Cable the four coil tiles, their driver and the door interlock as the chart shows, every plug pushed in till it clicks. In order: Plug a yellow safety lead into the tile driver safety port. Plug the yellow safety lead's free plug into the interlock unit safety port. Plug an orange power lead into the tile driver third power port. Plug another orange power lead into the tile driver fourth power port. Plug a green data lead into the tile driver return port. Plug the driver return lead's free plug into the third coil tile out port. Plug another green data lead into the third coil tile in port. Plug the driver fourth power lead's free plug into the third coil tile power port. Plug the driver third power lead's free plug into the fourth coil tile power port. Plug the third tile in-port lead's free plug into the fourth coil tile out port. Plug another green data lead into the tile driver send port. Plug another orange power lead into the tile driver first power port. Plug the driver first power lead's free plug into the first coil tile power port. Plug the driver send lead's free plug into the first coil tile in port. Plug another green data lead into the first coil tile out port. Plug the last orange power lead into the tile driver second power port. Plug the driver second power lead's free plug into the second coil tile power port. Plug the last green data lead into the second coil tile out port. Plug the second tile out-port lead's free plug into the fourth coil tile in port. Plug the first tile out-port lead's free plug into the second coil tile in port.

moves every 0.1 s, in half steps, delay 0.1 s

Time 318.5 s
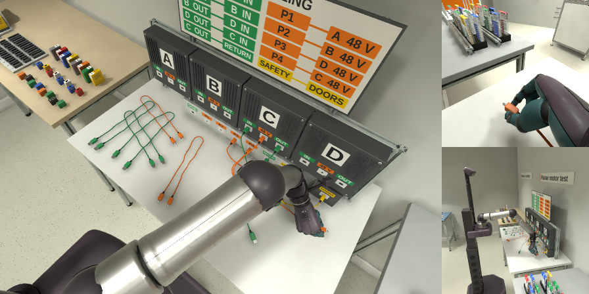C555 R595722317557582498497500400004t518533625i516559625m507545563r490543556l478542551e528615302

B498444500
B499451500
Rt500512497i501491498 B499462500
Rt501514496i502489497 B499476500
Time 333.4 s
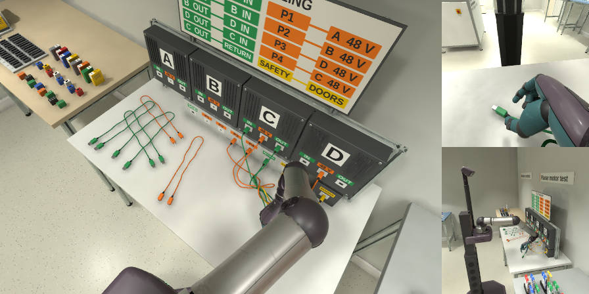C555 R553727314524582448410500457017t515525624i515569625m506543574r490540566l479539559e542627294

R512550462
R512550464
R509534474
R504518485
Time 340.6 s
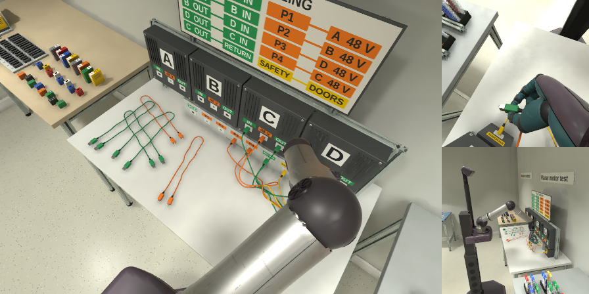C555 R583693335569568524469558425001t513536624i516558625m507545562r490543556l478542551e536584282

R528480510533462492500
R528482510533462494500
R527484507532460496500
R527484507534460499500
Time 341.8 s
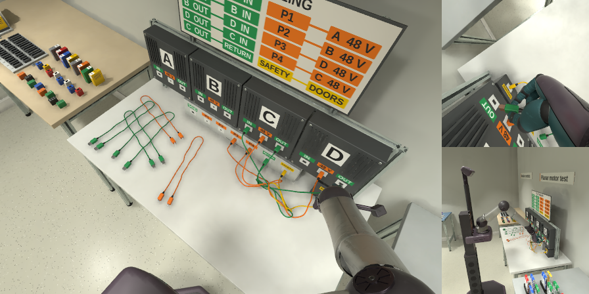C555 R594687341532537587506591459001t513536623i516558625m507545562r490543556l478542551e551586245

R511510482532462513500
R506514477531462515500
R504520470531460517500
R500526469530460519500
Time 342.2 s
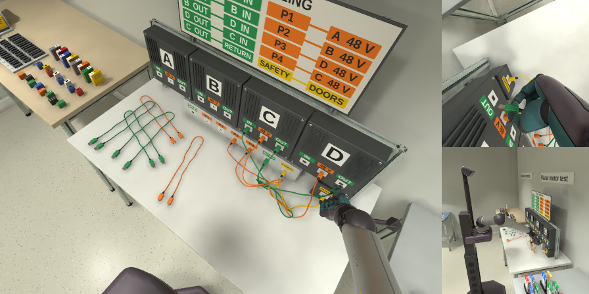C555 R595689339511524596505597475001t513536623i516558625m507545562r490543556l478542551e559614220

R501530473528460518500
R504532485526464518500
R512530501521470514500
R519528515516478511500
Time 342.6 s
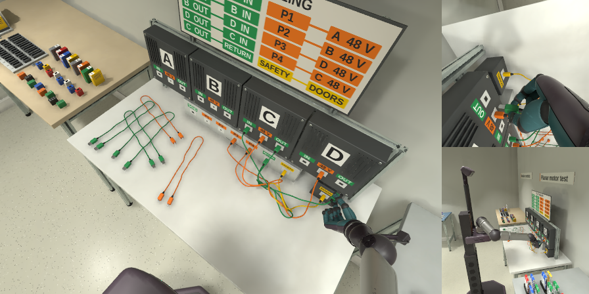C555 R595693336489510599498599490001t512536623i516558625m507545562r490543556l478542551e557641213

R524522527
R524516534505492504500
R520508526
hold
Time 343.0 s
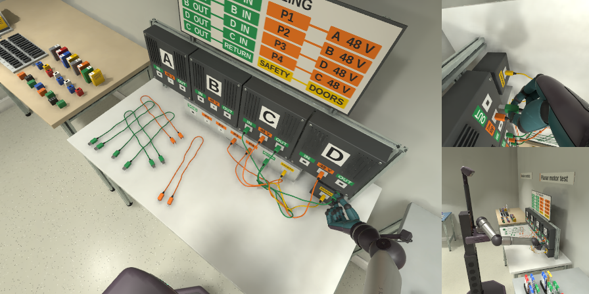C555 R599697340481504598495600495001t512536623i516558625m507545562r490543556l478542551e558648220

hold
hold
hold
hold
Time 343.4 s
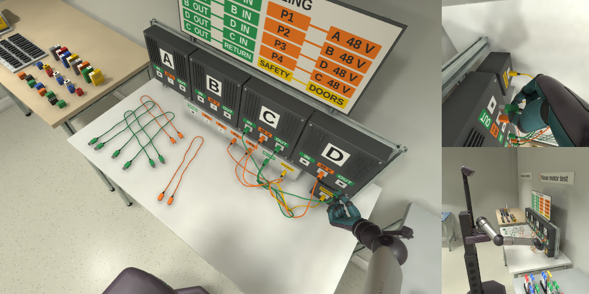C555 R600697341481504598494600495001t512536623i516558625m507545562r490543556l478542551e558648221

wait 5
Rt507524490
hold
hold
hold
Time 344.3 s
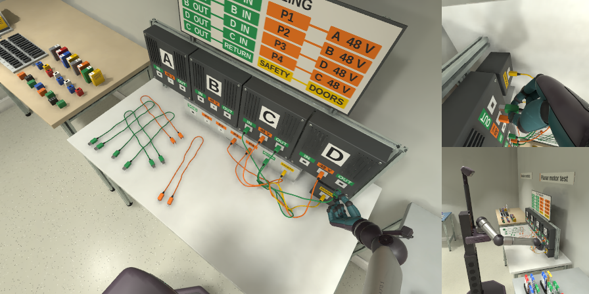C555 R600697341481504598495600495001t513536623i516558625m507545562r490543556l478542551e558648221

hold
hold
hold
hold
hold
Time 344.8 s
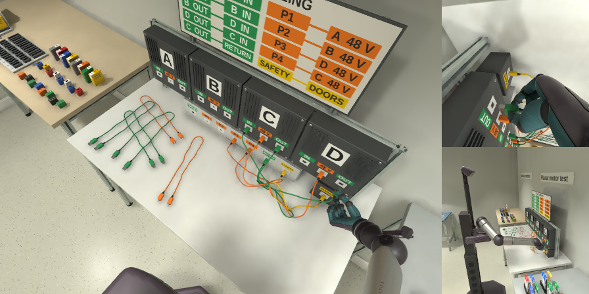C555 R600697341481504598495600495001t513536623i516558625m507545562r490543556l478542551e558648221

hold
R506498510493496502500
R513498520490494506500
R515498523490494506500
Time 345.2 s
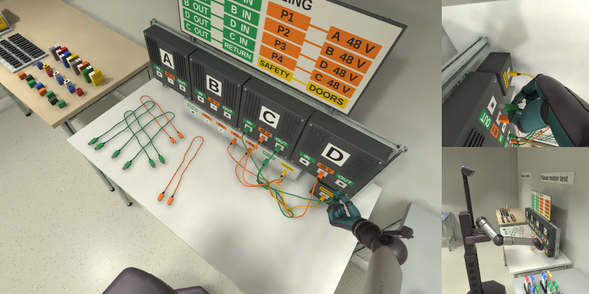C555 R601697341480505598494600494001t513536624i516558625m507545562r490543556l478542551e559647224

R511498520
R509498513
R507498512
hold
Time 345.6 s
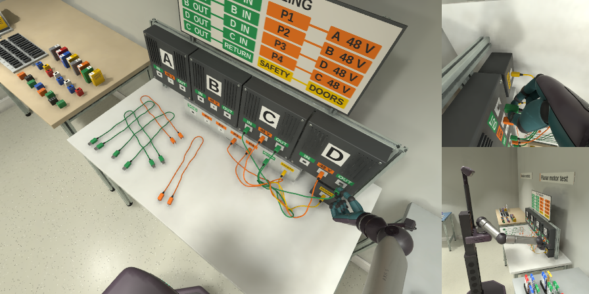C555 R603697345478508597492599490001t513536624i516558625m507545562r490543556l478542551e560646229

hold
hold
hold
hold
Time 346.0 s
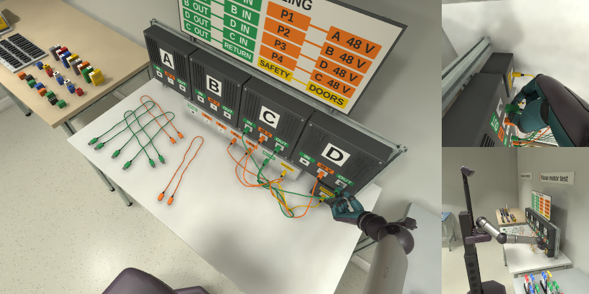C555 R603698345478508597492599490001t512536623i516558625m507545562r490543556l478542551e560647230

hold
hold
hold
R500496500
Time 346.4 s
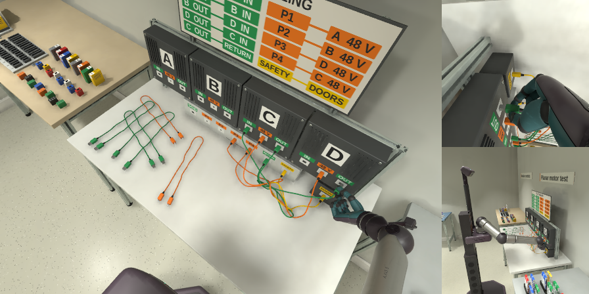C555 R603698345478508597492599490000t512536623i516558625m507545562r490543556l478542551e560647230

R497498497
R495498495t509523491
R493498494
R493498494
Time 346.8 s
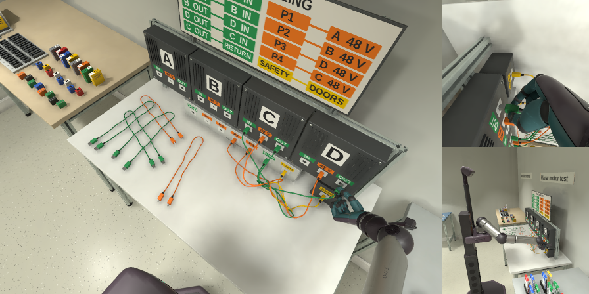C555 R603698345478508597492599490001t514536624i516558625m507545562r490543556l478542551e560647229

hold
hold
Rt503524490
hold
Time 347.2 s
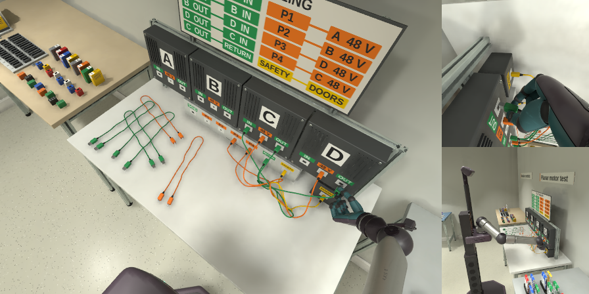C555 R602698344478508597492599490001t516535624i516558625m507545562r490543556l478542551e560646228

hold
hold
hold
R496498499
hold
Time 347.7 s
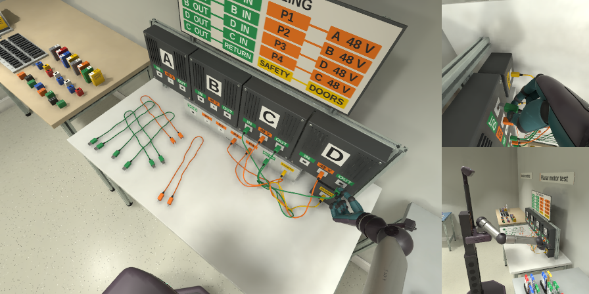C555 R602698344478508597492599490001t515535624i516558625m507545562r490543556l478542551e560646228

hold
hold
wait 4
Rt503524490
hold
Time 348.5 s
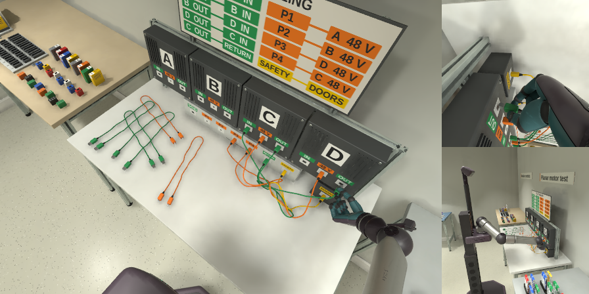C555 R602698344478508597492599490001t515535624i516558625m507545562r490543556l478542551e560646228

hold
hold
hold
hold
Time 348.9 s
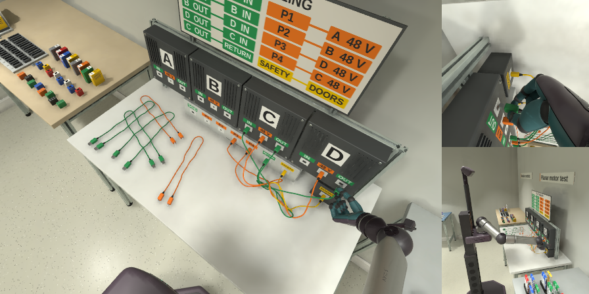C555 R602698344478508597492599490001t514536624i516558625m507545562r490543556l478542551e560646228

hold
hold
hold
hold
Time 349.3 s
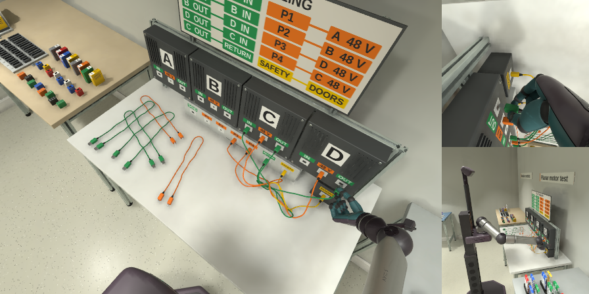C555 R602698344478508597492599490001t514536624i516558625m507545562r490543556l478542551e560646228

R496498499502494492500
R496498499506490487500
R498498501
R501498504504494493500
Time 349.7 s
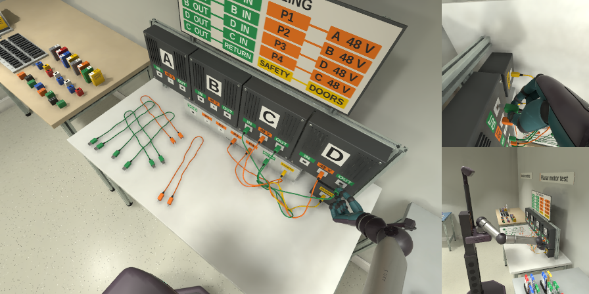C555 R602698344475507597496600492001t514536624i516558625m507545562r490543556l478542551e559647228

R504496507
R506498510
R504498507
R503498505
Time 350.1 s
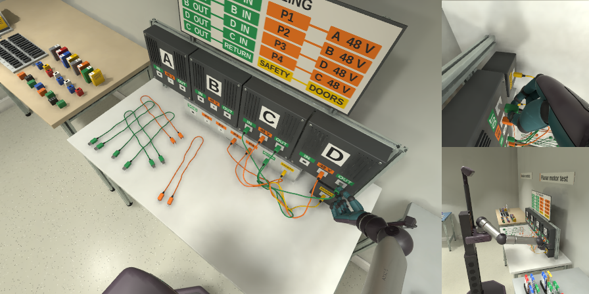C555 R603698345474507596498600493001t514536624i516558625m507545562r490543556l478542551e560648229

hold
hold
hold
R499496502t504527488i506472486
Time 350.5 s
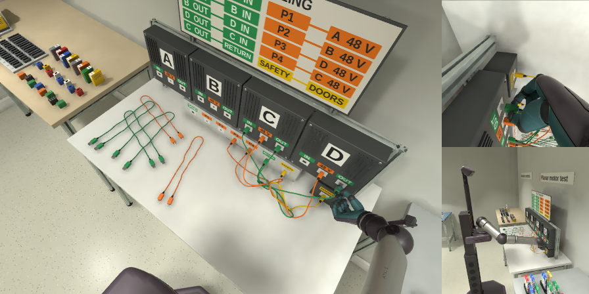C555 R603698346474507596498600493001t513536624i516558625m507545562r490543556l478542551e560648230

R501496504t504528488i506471486
R502496507i506471485
R504494509t505528487
R507492512
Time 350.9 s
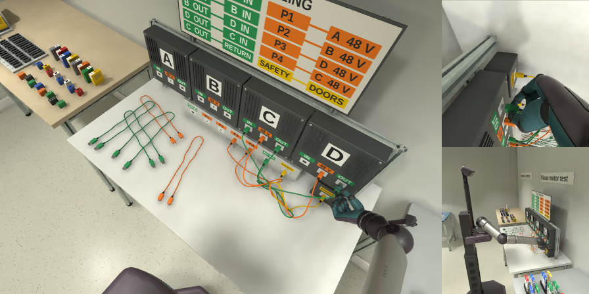C555 R603698346474507596498600492000t513536623i516558625m507545562r490543556l478542551e560648231

R509492513
R510490515
R512490516
R512490518
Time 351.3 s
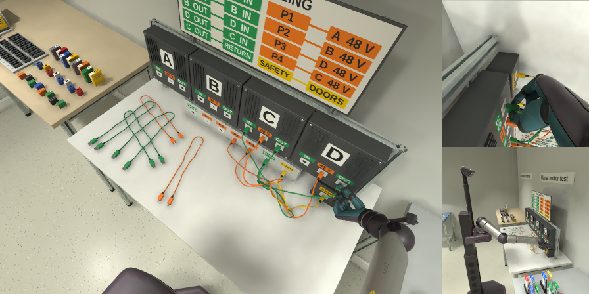C555 R605697347473507596498600492000t512537623i516559625m507545562r490543556l478542551e560648233

hold
R508490510t507526489
hold
hold
hold
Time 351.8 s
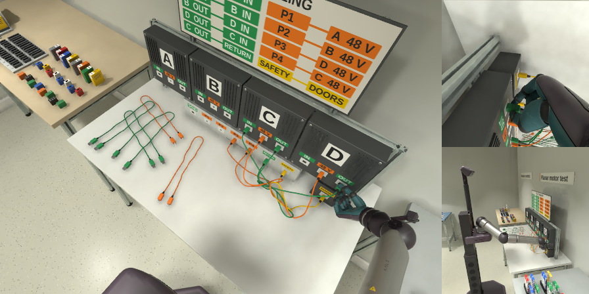C555 R605697348473507596498600492000t511538623i516560626m507545562r490543556l478542551e560648235

R499494504t504513495i503483494
R496498499t500499500i500499500
R494498498t500498500i500502500
R495498496t500496500i500503500
R497496482t502490500i500508499m500500502r500499502l500499501
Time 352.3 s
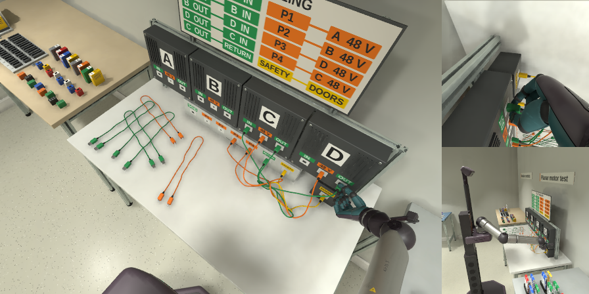C555 R605697348474507596498600492003t511536623i515562626m507545562r490543556l478542551e560648234

R499490466t503489501i499508499m500497504r500498504l501497503
R494472440t503492501i499505500m500499507r500499503l500498505
R485452419t502497501i500501500m500500506r500499506
R473432403i500499500m500500506r500499505l500500503e486456392
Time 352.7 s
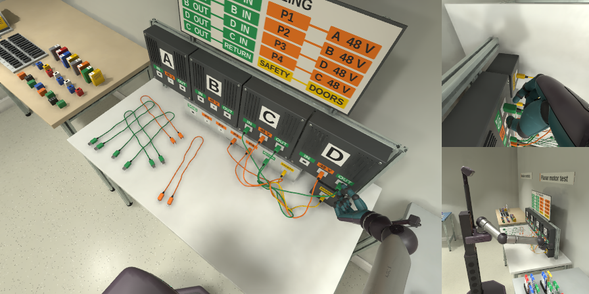C555 R605695343474507596498600493016t514525624i515570625m507543568r490541560l478539555e559646226

R464422397m500500502r500499505
R463424407t501500500i500499500m500500502l501500502
R467436425m500500502
R476458452l500500502
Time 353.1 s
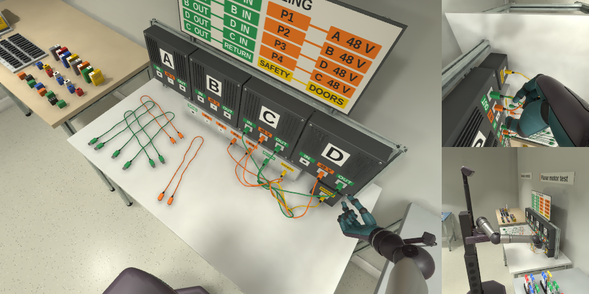C555 R600684327474507596498600493016t514525624i515569625m507543571r490540565l479539558e556639209

Rm500500502
hold
hold
hold
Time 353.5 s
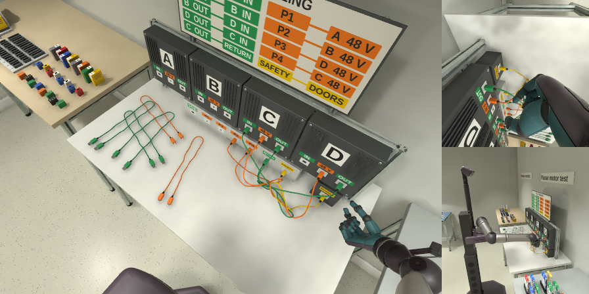C555 R598680323474507596498600493016t515525624i515569625m507543574r490540566l478539559e555637206

hold
B500504500
B500511500
B501520500
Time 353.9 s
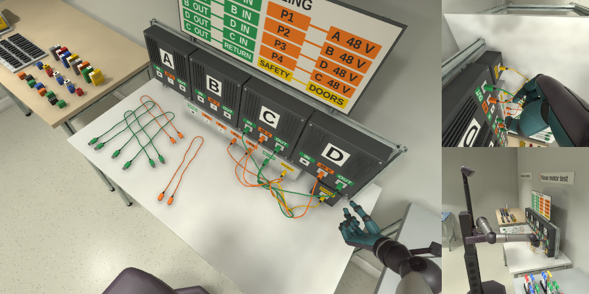C555 R597680323474506596498600493016t515525624i515569625m507543574r490540566l478539559e553637207

B501527500
R496498501 B501535500
B501541500
B501548500
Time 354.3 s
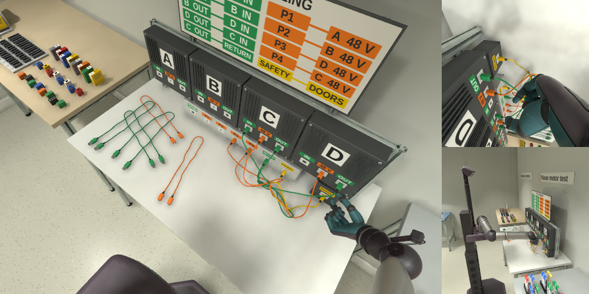C555 R586680333474507596498600493016t515525624i515569625m507543574r490540566l478539559e542637215

B501554500
B501559500
B501563501
R498498499 B502566501
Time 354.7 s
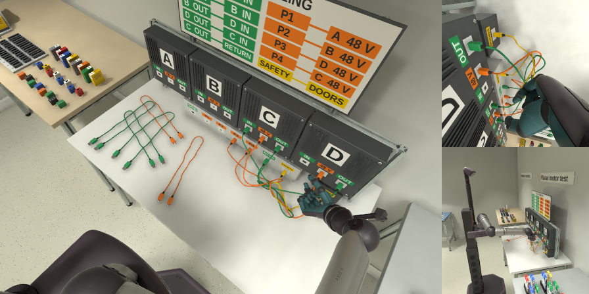C555 R566680348474507596498600493016t515525624i515569625m507543574r490540566l478539559e523637230

B502569500
B502572500
B501573500
B502573500
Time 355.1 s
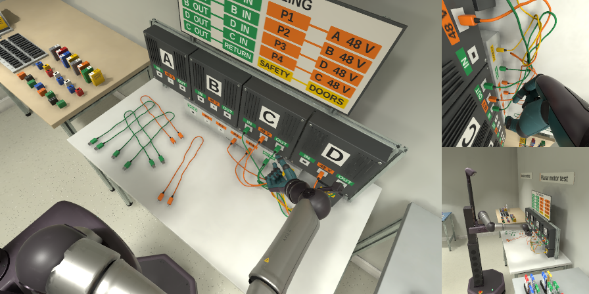C555 R542680367474507596498600493016t515525624i515569625m507543574r490540566l478539559e499637249

B502572500
B502570500
B501567501
B501564501
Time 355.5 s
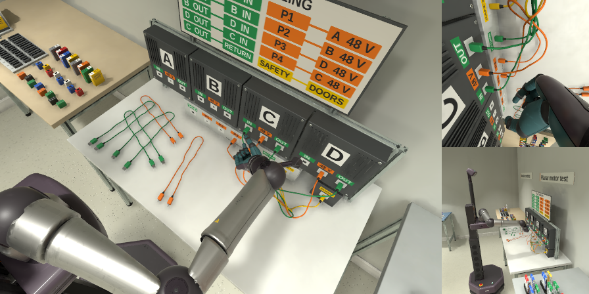C555 R518680385474507596498600493016t515525624i515569625m507543574r490540566l478539559e475637268

B501560500
B502556500
B502550500
B501543500
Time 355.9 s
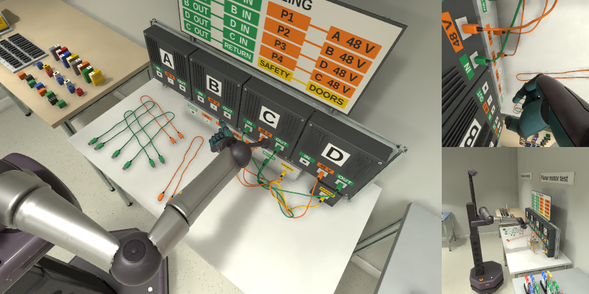C555 R499680401474507596498600493016t515525624i515569625m507543574r490540566l478539559e456637283

B501536500
B500529500
B500522500
B500514500
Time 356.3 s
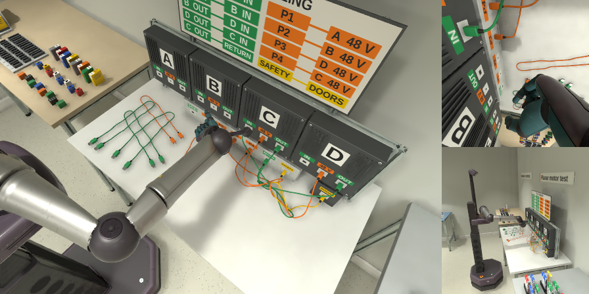C555 R489680408474507596498600493016t515525624i515569625m507543574r490540566l478539559e446637291

B501506500
hold
hold
hold
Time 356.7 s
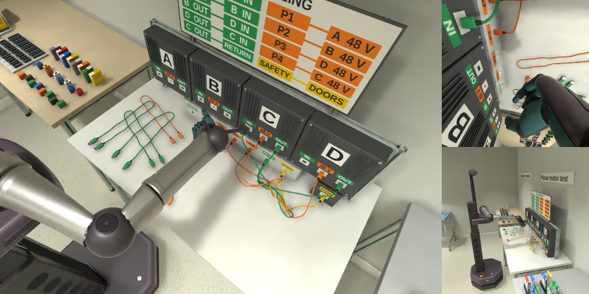C555 R488680409474507596498600493016t515525624i515569625m507543574r490540566l478539559e445637292

hold
hold
hold
hold
R470498465
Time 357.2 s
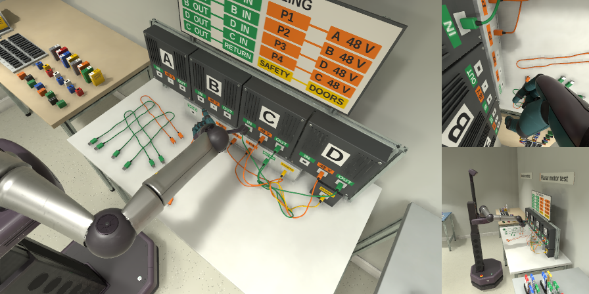C555 R488680409474507596498600493016t515525624i515569625m507543574r490540566l478539559e445637292

R442498430
R420498399
R414498396
R436498424
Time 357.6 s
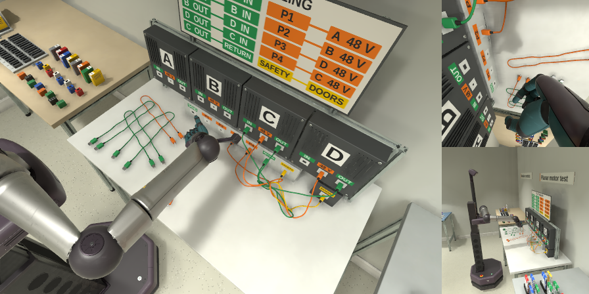C555 R478680397474507596498600493016t515525624i515569625m507543574r490540566l478539559e437637278

R462498458
hold
hold
hold
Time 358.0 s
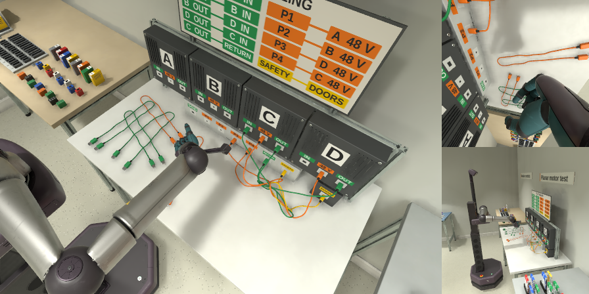C555 R474680391474507596498600493016t515525624i515569625m507543574r490540566l478539559e434637272

hold
R496500499
R494504500496500499500
R487512501492498500500
R481522501484496500500
R475534501477494500500e516480519
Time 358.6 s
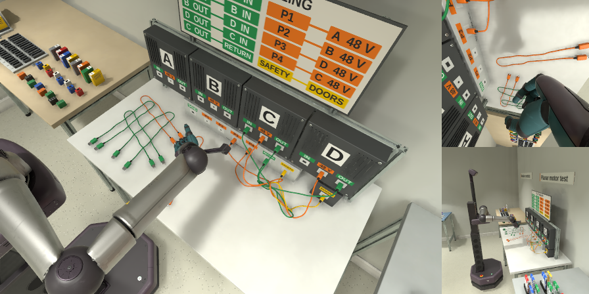C555 R473681391473509596498600490016t515525624i515569625m507543574r490540566l478539559e434635273

R469544500467494499500e516474519
R464556494459494497500e520472526
R462564488452494495500e523462529
R464568480444494491500e526450540
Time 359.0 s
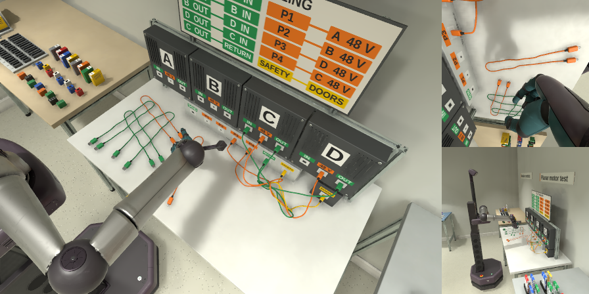C555 R469689391470526592500596473016t515525624i515569625m507543574r490540566l478539559e437631276

R469570471438496485500e529442547
R476568460434498478500e529440554
R487562451432500469500e527434559
R501554444432502461500e527434568
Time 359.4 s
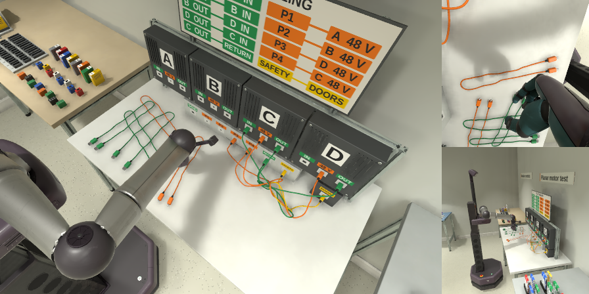C555 R464702385472556578508582443016t515525624i515569625m507543574r490540566l478539559e441622284

R519540447435502451500e526432573
R534524458440498440500
R547510480451490431500
R554500508464480426500e520434609
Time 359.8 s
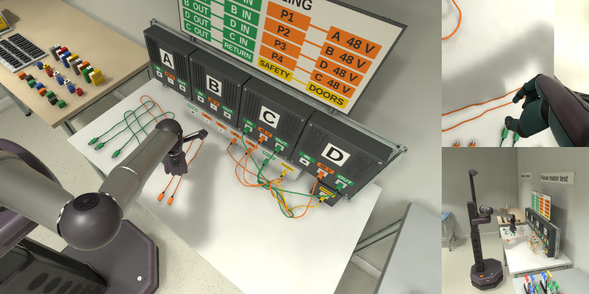C555 R468710376491585553526553419016t515525624i515569625m507543574r490540566l478539559e445611296

R554490544477466425500e516442614
R547484577489452426500e512448623
R533478606496440431500e506454630
R512472630503430435500e497454632
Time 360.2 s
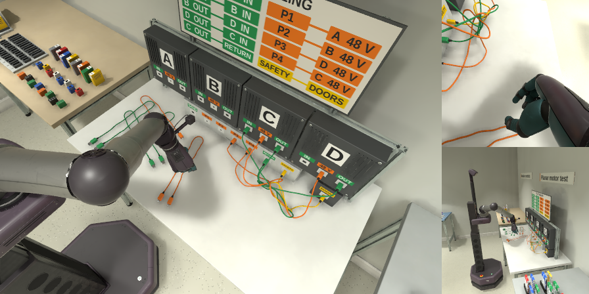C555 R478709383518589543557526422016t515525624i515569625m507543574r490540566l478539559e447602315

R488468644506422441500e488454634
R462466653508416448500e478452633
R437468655508410457500e470454631
R411472652508406465500e461456628
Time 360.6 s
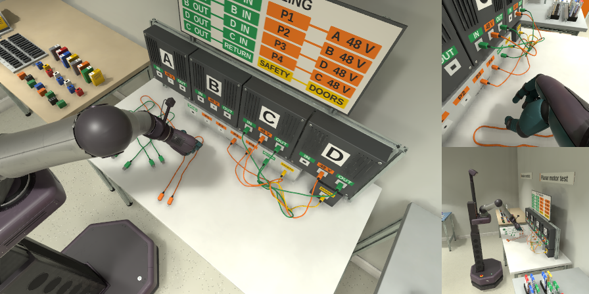C555 R477704405525580555589504454016t515525624i515569625m507543574r490540566l478539559e444595335

R389476642506404471500e452456622
R368482628502404476500e446458616
R352484611501406482500e439460608
R339486595500408485500e436462599
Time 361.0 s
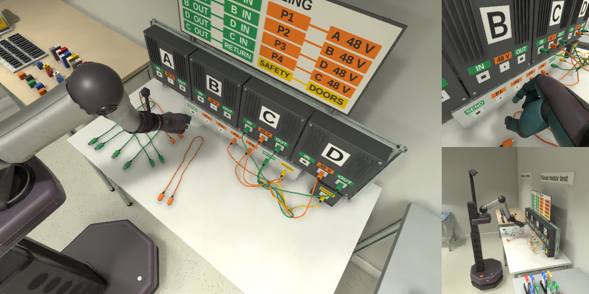C555 R459700428506575565599489503016t515525624i515569625m507543574r490540566l478539559e436588354

R329486578499410489500e433462587
R326486560498414491500e431466579
R323488541497416495500e429466570
R326490523497420497500e431468562
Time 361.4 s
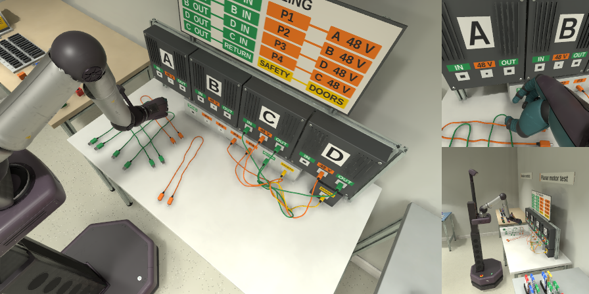C555 R432698440480576562585483549016t515525624i515569625m507543574r490540566l478539559e425582367

R331492506494424498500e431470554
R341496490492428500500e433472548
R353498476489434501500e435474540
R366500466487438503500e439476535
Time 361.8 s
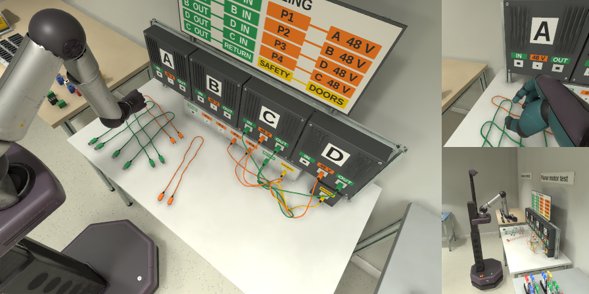C555 R404697441458578546558484580016t515525624i515569625m507543574r490540566l478539559e414577376

R379500459487444503500e445478528
R394502455487448503500e448480525
R409502452487454501500e453484520
R424502452487458501500e456484517
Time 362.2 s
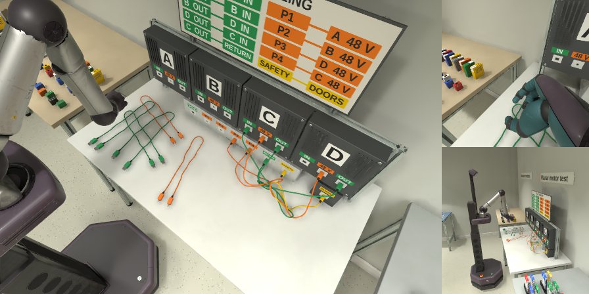C555 R385698434447581526531491595016t515525624i515569625m507543574r490540566l478539559e405574380

R435502455487464501500e461486512
R449500459489470501500e468488510
R460500464490476499500e473490507
R471500471492482500500e479492507
